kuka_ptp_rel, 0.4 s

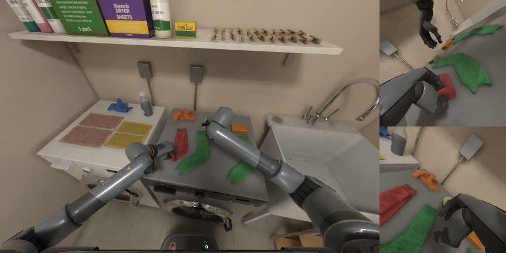R joints 31 36 -43 108 19 -79 54, 599 -109 958, 0 1 -100, 100 2 0, 37, tips 16 20 123, 26 74 125, 6 74 125, -15 74 121. L joints 5 44 -37 119 36 -44 2, 497 101 868, 14 -15 -98, -69 70 -20, 3, tips 18 -42 120, 25 -62 123, 6 -63 123, -14 -61 121. Torso joints 721. Base. Head 0 46. Camera 130 0 1477, 70 0 -72, 0 -100 0

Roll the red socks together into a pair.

L: PTP_REL {A1 -2.39, A2 -0.31, A3 0.62, A4 -0.60, A5 0.07, A6 6.63, A7 -2.39}
L: GRIP(0.0)
L: SET_thumb({thumb_x 1.5, thumb_y -12.8, thumb_z -6.9})
L: SET_index({index_x -0.1, index_y 7.5, index_z -2.6})
L: SET_middle({middle_x 0.0, middle_y 4.5, middle_z -1.0})
L: SET_ring({ring_x 0.3, ring_y 1.2, ring_z 0.0})
